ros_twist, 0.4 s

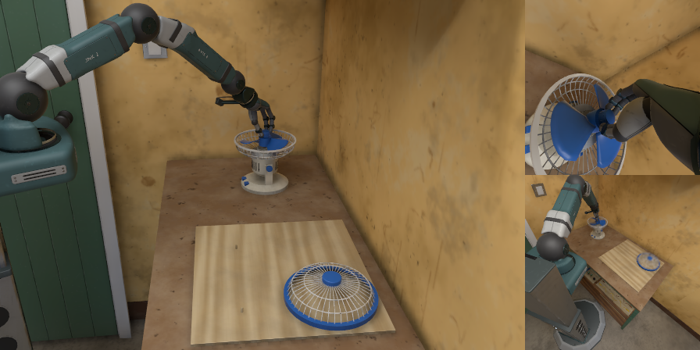R 793 134 201, 18 -17 -97, 90 42 9, 27, tips 15 26 123, 24 69 125, 7 68 124. Base. Camera -32 -1189 777, 47 77 -43, 85 -52 1

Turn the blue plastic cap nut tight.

twist: {linear: {x: -0.002, y: 0.002, z: 0.003}, angular: {x: -0.61, y: -0.12, z: 0.69}}
gripper: {position: 0.022}
thumb: {thumb_x: 0.001, thumb_y: 0.010, thumb_z: -0.001}
index: {index_x: -0.002, index_y: -0.009, index_z: -0.002}
middle: {middle_x: 0.000, middle_y: -0.002, middle_z: 0.000}
cmd_vel: {linear: {x: 0.000, y: 0.000}, angular: {z: 0.000}}
